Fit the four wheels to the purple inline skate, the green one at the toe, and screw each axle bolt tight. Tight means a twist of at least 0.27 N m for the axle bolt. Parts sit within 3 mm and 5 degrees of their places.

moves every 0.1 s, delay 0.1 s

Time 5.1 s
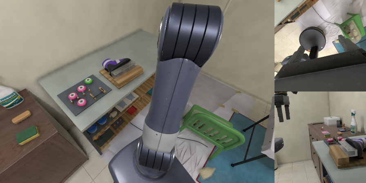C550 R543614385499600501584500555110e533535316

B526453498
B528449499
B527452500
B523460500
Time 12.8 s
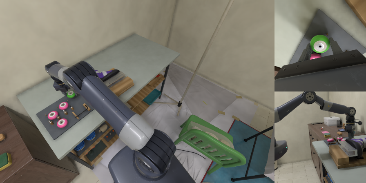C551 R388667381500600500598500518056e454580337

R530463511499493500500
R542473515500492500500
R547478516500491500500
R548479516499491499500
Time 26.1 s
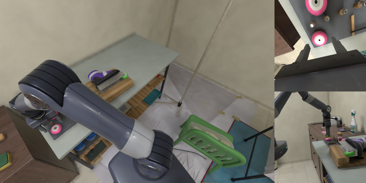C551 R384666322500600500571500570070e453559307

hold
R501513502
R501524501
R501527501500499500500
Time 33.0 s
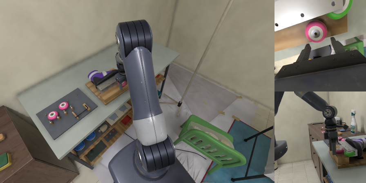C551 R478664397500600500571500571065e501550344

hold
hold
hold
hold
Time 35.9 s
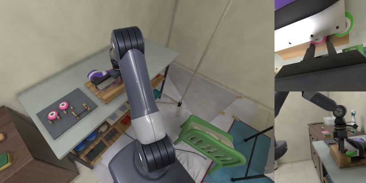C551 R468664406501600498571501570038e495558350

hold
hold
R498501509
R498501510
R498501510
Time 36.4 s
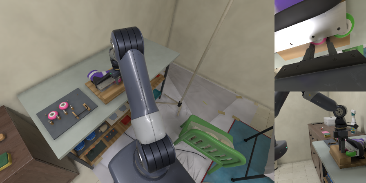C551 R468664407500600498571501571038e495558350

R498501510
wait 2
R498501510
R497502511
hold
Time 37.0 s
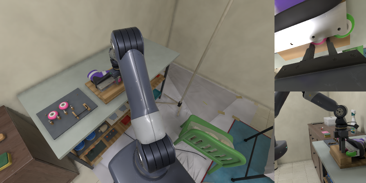C551 R468664407500600498571501571038e495559351

hold
R498501506
R497501505
R496501504
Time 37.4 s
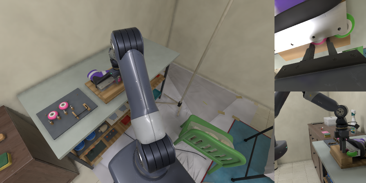C551 R467664408500600499571501571038e495559351

R495501503
hold
hold
R499501504
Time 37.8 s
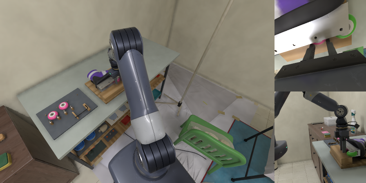C551 R466664407500600499571500570037e494558350

hold
hold
R499501503501498500500
R498501502501496500500
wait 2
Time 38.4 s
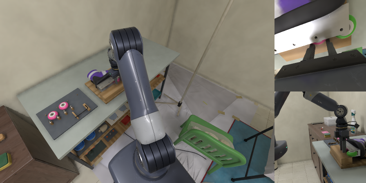C551 R466664407501600500569500572036e494558350

hold
hold
R498502502
hold
R498501502500499501500
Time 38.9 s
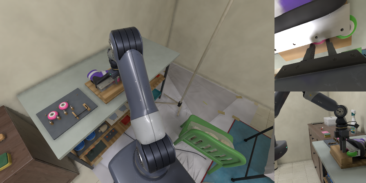C551 R466664407501600500569499573036e494558349

hold
hold
R507500499
R517498498
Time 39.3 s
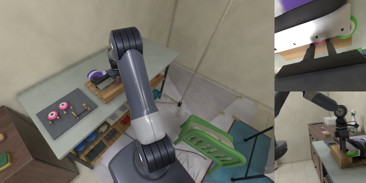C551 R467664406500600500568500573036e495557349

R528499509500503500500
R533500523500506500500
R534502531500507500500
R534502533500508500500
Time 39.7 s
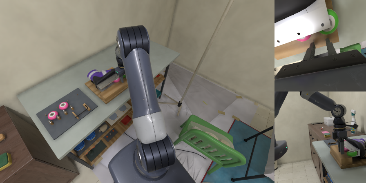C551 R480663413500600501573500568036e502558352

R533502534500508500500
R530502535500508500500
R515503535500508500500
R498504534500508500500
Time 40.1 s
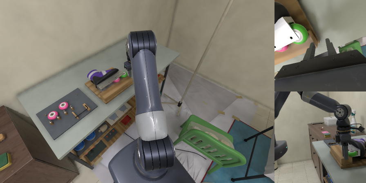C551 R491663427499600501581500559036e507567360

R486504524
R483504511
R488503504
hold
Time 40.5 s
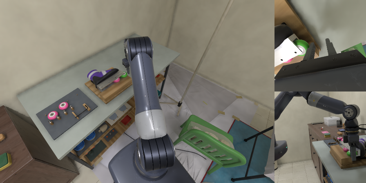C551 R486664433500600501583500555036e505573363

hold
hold
R498501501
R496502499
R494502499
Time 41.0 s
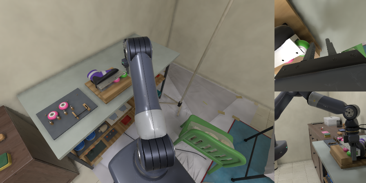C551 R485664433499600501583500555036e504572362

R495502499
R495502500
R496502500
hold
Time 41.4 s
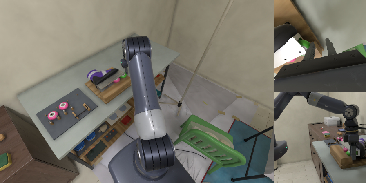C551 R483664431499600501583500555036e503571362

hold
hold
R502502500499507500500
R504502497499514500500
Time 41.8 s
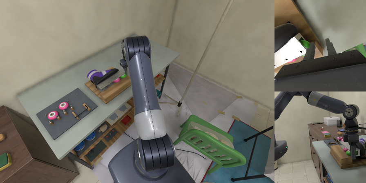C551 R483664431499600501584500555036e503571362

R505502495500517500500
R504501495500517500500
R504501495500516500500
R503502495500516500500
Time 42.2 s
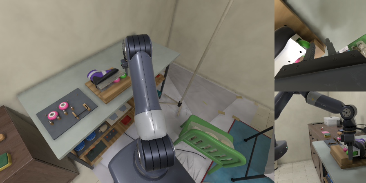C551 R485664428500600501595500532036e504568360

R502502494500517500500
R502502494499517500500
R501502494499516500500
R500502495500514500500
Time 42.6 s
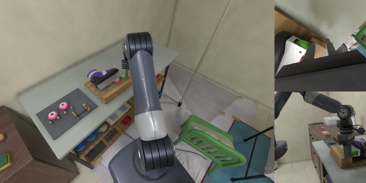C551 R486664424500600500600500508036e505565358

R498501498500509500500
R497502501
R497502502
R497502502
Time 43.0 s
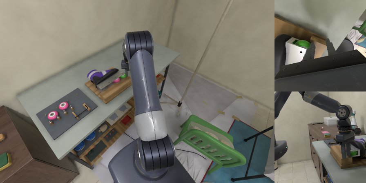C551 R485664423500600500600500497036e504565358

hold
hold
R499502502
hold
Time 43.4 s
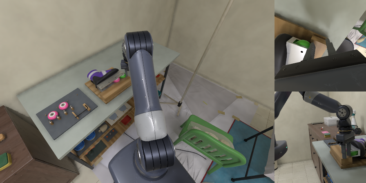C551 R485664423500600500600500497036e504565358

R500500502
R503491502
R504481501
R492474494500497500500
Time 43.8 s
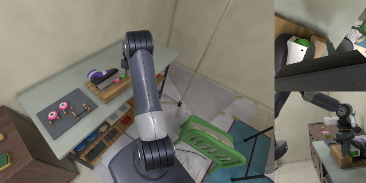C551 R486659422500600500600500497036e505562356

R477474485500494500534
R464482477500493500500
R457491473500493500500
R453496472499493500500
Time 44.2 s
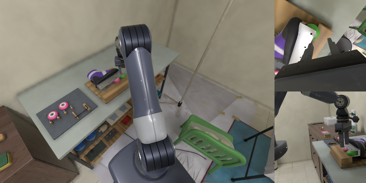C551 R472651413500600501600500507056e499554347

R454497472499493500500
R453497471499492500500
R454496471500492500500
R454497471500493500500
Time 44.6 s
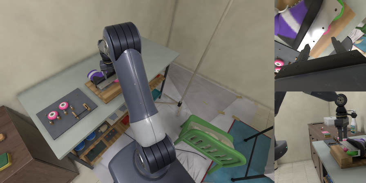C551 R452649399500600501598500518070e490551340

R453498470499493501500
R453499471499493501500
R454500471500493500500
R453503470500492500500
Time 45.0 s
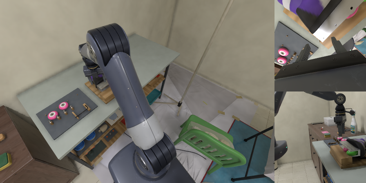C551 R432647386500600501596500528070e482550333

R454507471499492500500
R454510471499492501500
R453511471500493501500
R454512471500493500500
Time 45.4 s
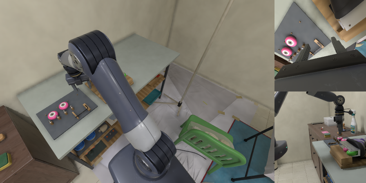C551 R412650372500600501592500539070e471553328

R454512471499493500500
R455512471499492501500
R455512471500492501500
R455512471500493500500
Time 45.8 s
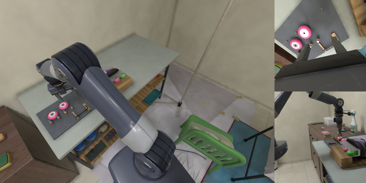C551 R392655359500600501587500549070e460560323

R455513471500493500500
R456515472499493501500
R460518475499493501500
R475521484500495500500
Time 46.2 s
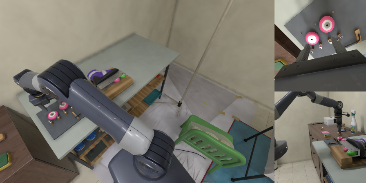C551 R373660346500600500582500558070e448571319

R489522493500497500500
R497514499
R500506501
hold
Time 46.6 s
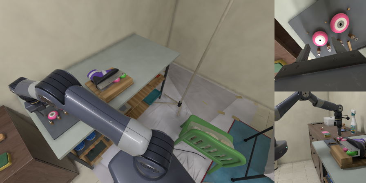C551 R370666344500600500580500560070e445575318

hold
hold
hold
R502502501
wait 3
R501512501
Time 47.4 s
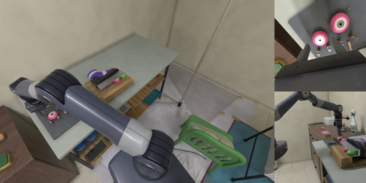C551 R370666344500600500580500560070e445575318

R501523501
R501527501
R500524501
R500515501
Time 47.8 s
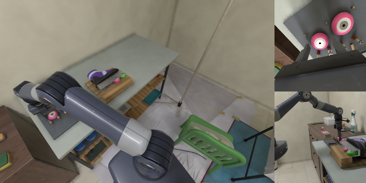C551 R370674344500600500580500560070e443580319

hold
hold
R502501502500499500477
hold
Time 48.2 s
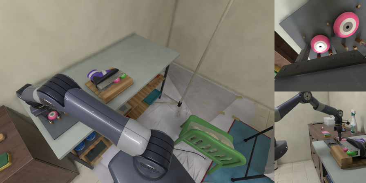C551 R370676344500600501580500560069e443580319

hold
hold
hold
hold
R500491501
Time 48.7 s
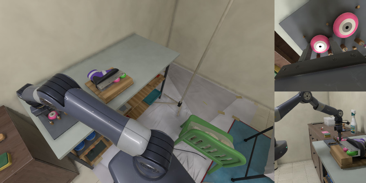C551 R370676344500600501580500561056e443580319

R501479501
R507467504
R516464509499499500500
R529472517499498500500
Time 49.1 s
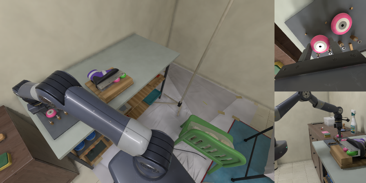C551 R372666345500600501579500561056e448572319

R541486523500497500500
R547493527500497500500
R547495527500497499500
R546495527500498499500
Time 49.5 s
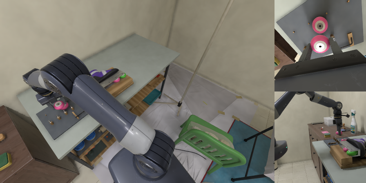C551 R389658355499600501577500564056e459560323

R547495527499498499500
R546495527499497500500
R546495527500497500500
R546495527500498499500
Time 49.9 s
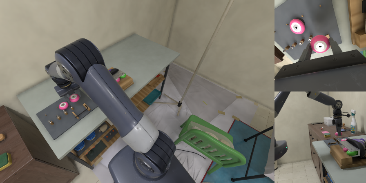C551 R409656366499600500574501567056e470553327

R547495527500498499500
R547495527500497499500
R547496527
R546499527500498500500
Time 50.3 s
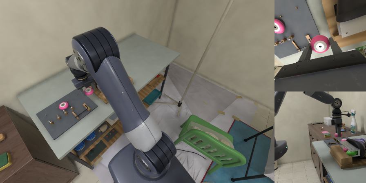C551 R429653377500600501572500569056e481549331

R546501527500497500500
R547501527499497499500
R545503527500498499500
R536514522500498499500
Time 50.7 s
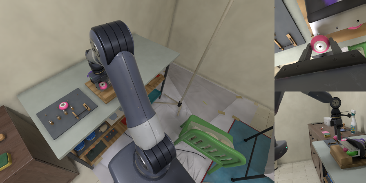C551 R449652388499600500569500572056e490547336

R526525516
R514528509500499500500
R504523504
R500514502
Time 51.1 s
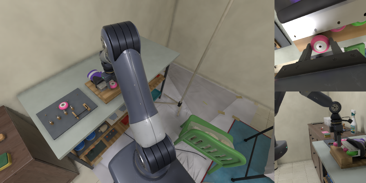C551 R459661393500600500568500573056e491552341

R499506501
hold
hold
hold
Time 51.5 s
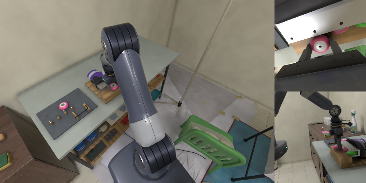C551 R458663393500600501568500573056e491552342

hold
R499502502
hold
R499502502
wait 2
R500504502
R500506502500500500515
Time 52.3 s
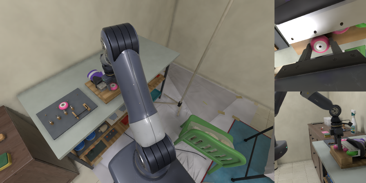C551 R458664393500600501568500573056e491552342

R500505502500500500511
hold
R500502501
hold
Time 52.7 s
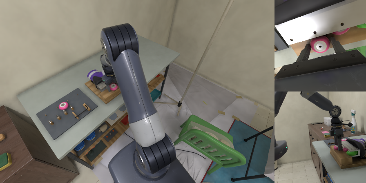C551 R458665393500600501568500573067e491553342

hold
R507501495
R514500488
R517500486
R515501488
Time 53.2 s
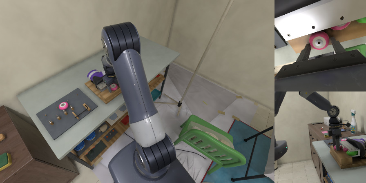C551 R462664390499600501568500573067e493549339

R509501493
R503501499
hold
R500502502499500500470
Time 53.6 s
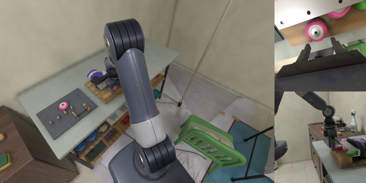C551 R465664387499600501568500573067e494548338

hold
hold
hold
hold
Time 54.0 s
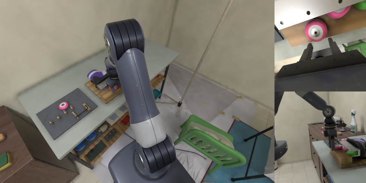C551 R465664387499600500568500573042e494548339

hold
R499502503
R495502506
R491502510
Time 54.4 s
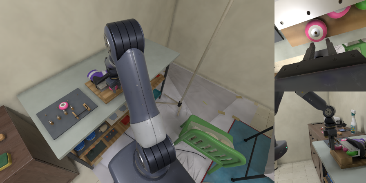C551 R465664387499600500568500573037e494549339

R488502514
R486502515
R487502514
R489502512
